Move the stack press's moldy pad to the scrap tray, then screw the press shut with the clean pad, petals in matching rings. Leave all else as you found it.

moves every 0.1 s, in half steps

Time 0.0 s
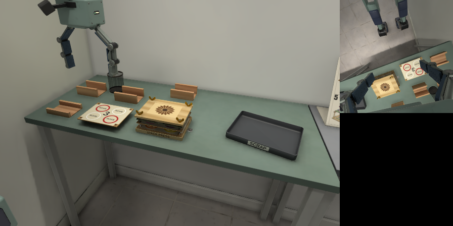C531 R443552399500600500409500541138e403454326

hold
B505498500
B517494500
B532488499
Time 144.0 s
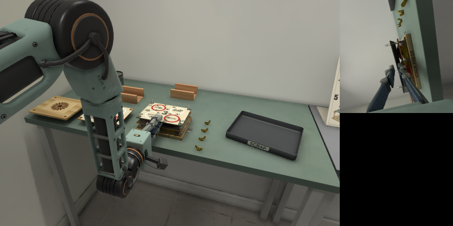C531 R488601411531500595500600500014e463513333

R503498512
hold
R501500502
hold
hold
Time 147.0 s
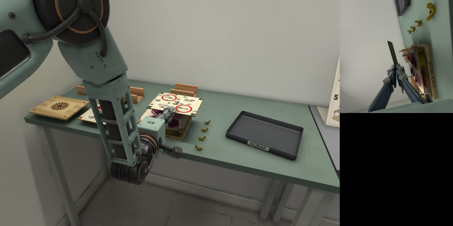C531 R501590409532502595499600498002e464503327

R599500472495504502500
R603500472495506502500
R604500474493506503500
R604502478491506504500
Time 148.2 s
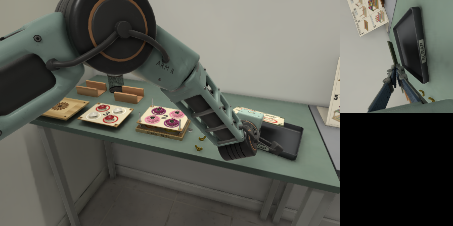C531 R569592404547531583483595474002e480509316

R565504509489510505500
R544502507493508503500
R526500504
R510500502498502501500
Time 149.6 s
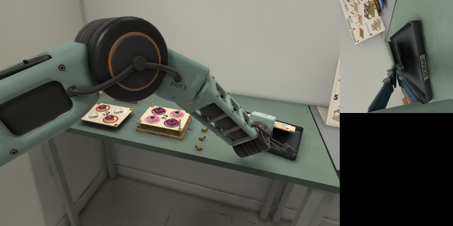C531 R577599405550536579480593470002e483517316

R500528500
R500518500
R500510500
R500504500
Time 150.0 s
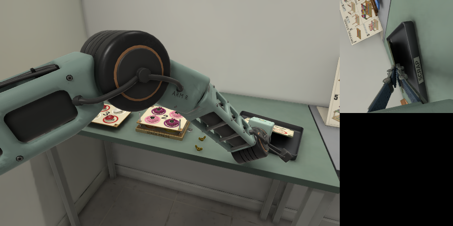C531 R577603405550536579480593470002e484521317

hold
hold
R500500500500500500518
hold
hold
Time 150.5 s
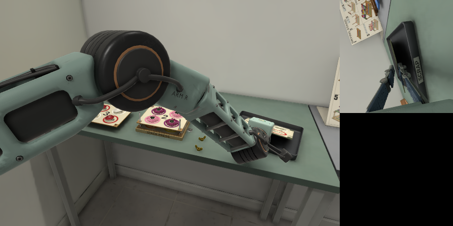C531 R577603405550536579480593470022e484521317

hold
hold
hold
R500502500496500502500
R499504498492500506500
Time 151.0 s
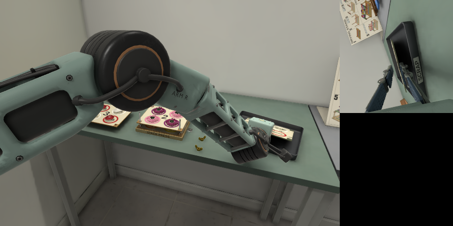C531 R577603405550537578479593469024e484520317

R497504499485500511500
R497508497476500515500
R497510497471500519500e493490505
R498508496472500517500e485500520
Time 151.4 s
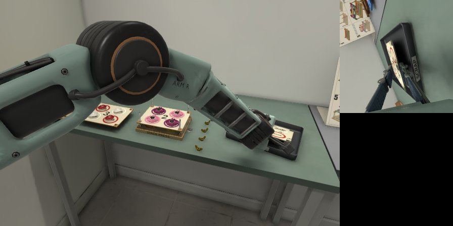C531 R577605404544554571470584455024e483518317

R498506496474500516500
R495504493480500513500
R493502490484502509500
R493496488492502506500
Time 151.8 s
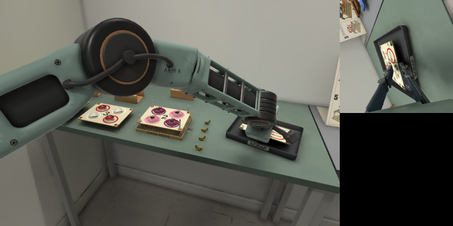C531 R576606403539568562463573443024e479520322

R493490488
R493490488
R493492490
hold
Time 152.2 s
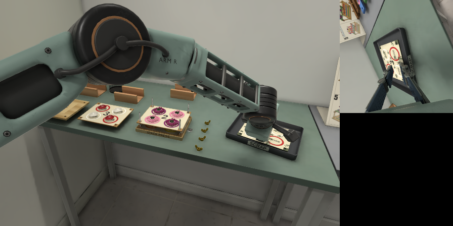C531 R574604401538570561462572442024e478515322

hold
hold
hold
R493488490504500498500
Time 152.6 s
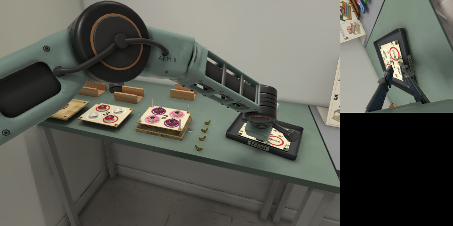C531 R574603400538570561462572442024e478515322

R485476476508500494500
R475460458513500490500
R464454453517498490485e500416436
R454454459519496489500e489430455
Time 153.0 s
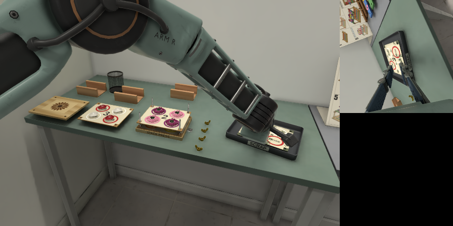C531 R570597394542562566465578448024e478500311

R445462474521494488500
R431474493523490488500
R423482508523488488500
R412492523525486487500
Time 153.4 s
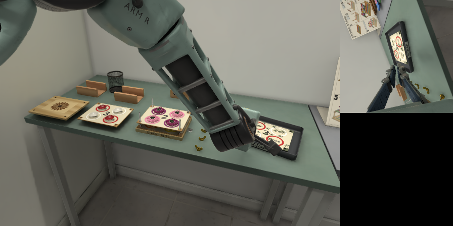C531 R555589390543545578477590462008e473492309

R405494533525484487500
R404500536525484487500
R400500535524484490500
R399502534522484490500
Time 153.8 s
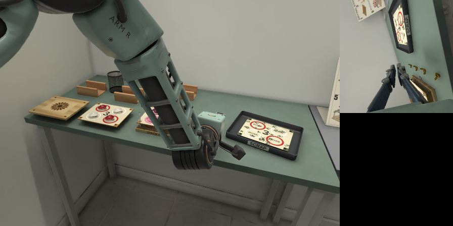C531 R534588397538525589489597477008e470493314

R402504530518488492500
R400508526515490494500
R398508525513492494500
R400510520509494496500
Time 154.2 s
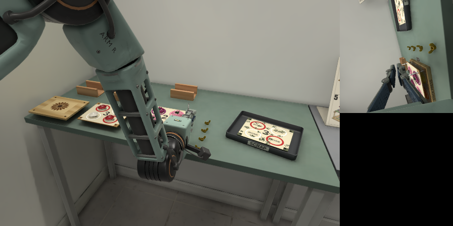C531 R512589402532513594496599488008e467497321

R399512518505496498500
R398514517
R400514516502500499500e473510527
R399516514503500501500
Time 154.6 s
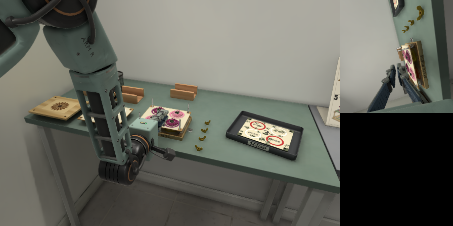C531 R490592406531510594497600490008e461498327

R399516514503500501500
R399514514502498499500
R401516513502498499500
R403522512502500499500
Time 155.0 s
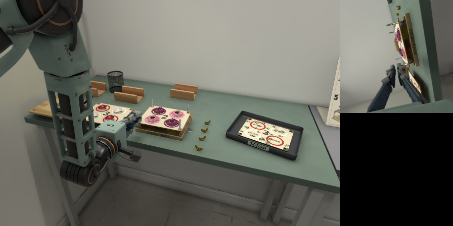C531 R468595409531509595497600492008e452502334

R402526510502500499500e463536536
R403532508e465542535
R407536506e461546535
R407538506e456550535
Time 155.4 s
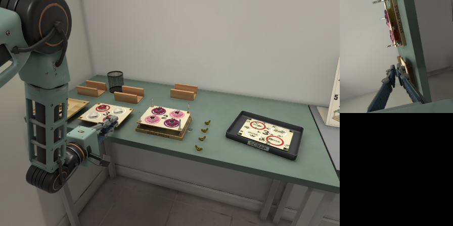C531 R447602410531508595498600492008e444511342

R414536507e455548531
R431528513e462538523
R449520518e470526516
R466510517e480516509
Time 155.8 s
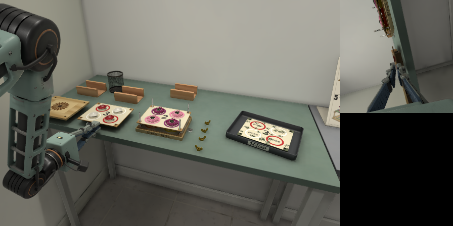C531 R432608412532508595498600493008e435519348

R479506512e491508504
R492502506
hold
hold
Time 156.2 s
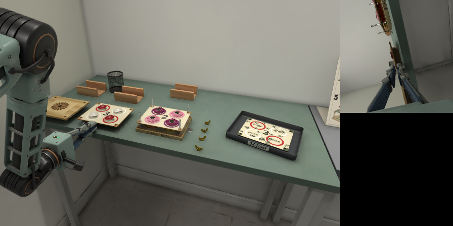C531 R428609414531508595498600492008e434520348

hold
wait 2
R502500505
R505500511
R508500518
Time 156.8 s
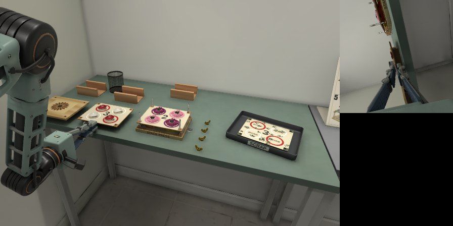C531 R429609416531508595498600492008e434520348

R508500523502500499500
R509498526
R509500525504500498500
R505500517504500498500
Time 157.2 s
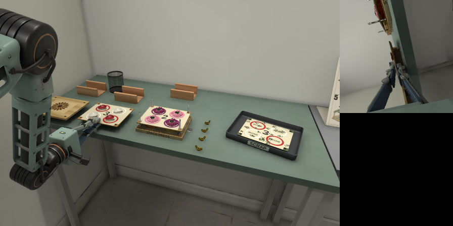C531 R431609421531506595498600494008e434521348

R502500510504500498500
hold
hold
hold
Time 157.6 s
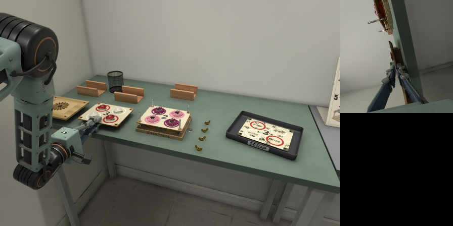C531 R431609422531504595499600496008e434522349

hold
hold
R500500500500500500492
hold
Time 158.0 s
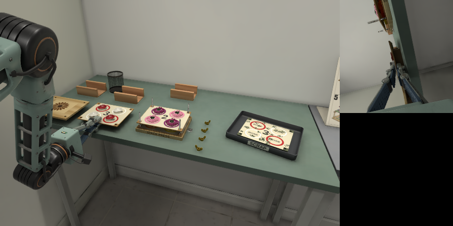C531 R431609422531504595499600496004e434522349

hold
hold
hold
hold
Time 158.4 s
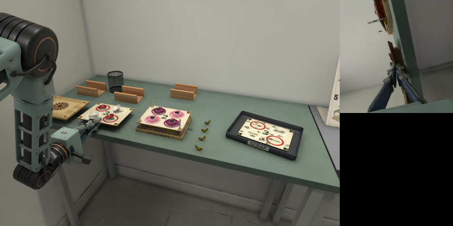C531 R431609422531504595499600496002e434522349

hold
hold
R500496500
R500492500
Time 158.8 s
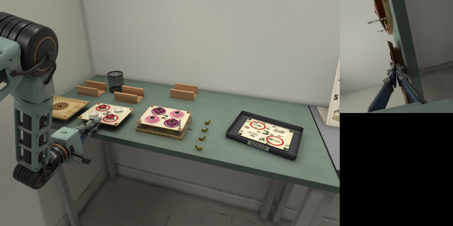C531 R431609422531504595499600496002e434522349

R500484500502500499500
R502478499
R503470501504500498500e506476493
R504464500e511476491
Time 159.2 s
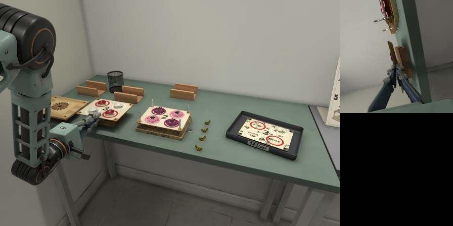C531 R431603422531502595500600498002e434518348

R506464499504500498500e507472490
R508464499e504472489
R508470499502500499500
R510472498502500499500
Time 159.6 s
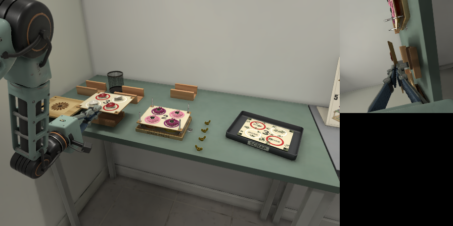C531 R433596422531501595501600499002e435512345

R510476498
R513478499502500499500
R516482497
R518486496501500497500
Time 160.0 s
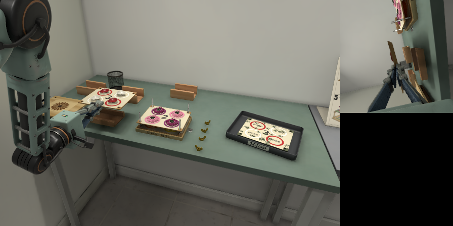C531 R436592421531500595501600500002e436508343

R518492496
R521494497
R523496497
R523498497
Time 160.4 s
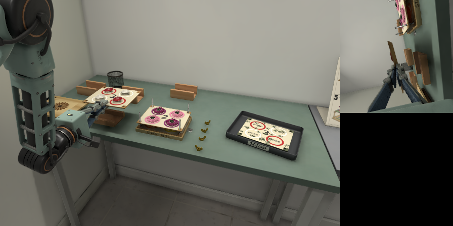C531 R441590421531499595502600500002e438506342

R526500495
R531500495
R534500494499500498500e521498493
R536500493e525500491
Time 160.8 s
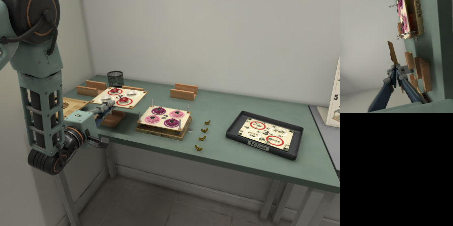C531 R447590419531500595503600500002e441505341

R541502493
R542500492
R546500491
R548500490
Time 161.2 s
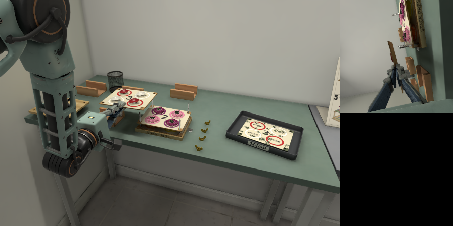C531 R457591418531500595503600500002e446505339

R551500491
R553498492500502500500
R551498493
R549500492
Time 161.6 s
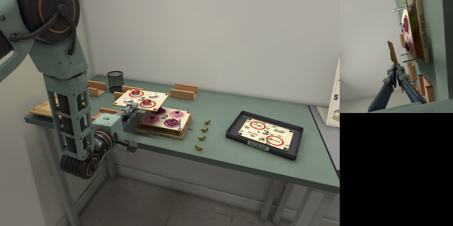C531 R468590416532499595503600500002e451504336

R546500491
R544500491e527500486
R539500494
R536500493501500502500
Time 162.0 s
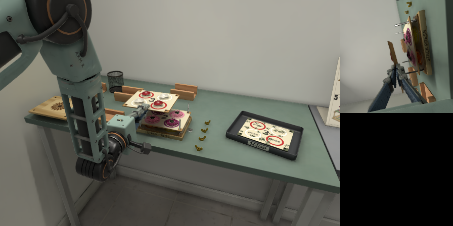C531 R477591414532499595503600500002e456504334

R533500494
R533500494
R528500494
R522500495
